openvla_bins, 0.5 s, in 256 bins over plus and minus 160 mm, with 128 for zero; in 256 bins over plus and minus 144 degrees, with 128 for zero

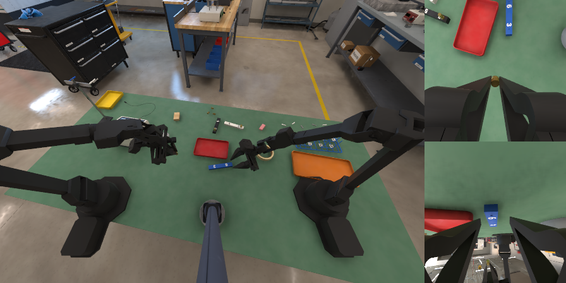R 103 104 688, -75 48 44, 19 81 -56, 41. L -159 45 593, 31 41 86, 10 88 -46, 11. Head 0 55. Camera 1508, 0 -57 -82

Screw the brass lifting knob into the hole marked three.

128 123 129 127 125 132 159 128 128 128 128 128 128 23 128 128
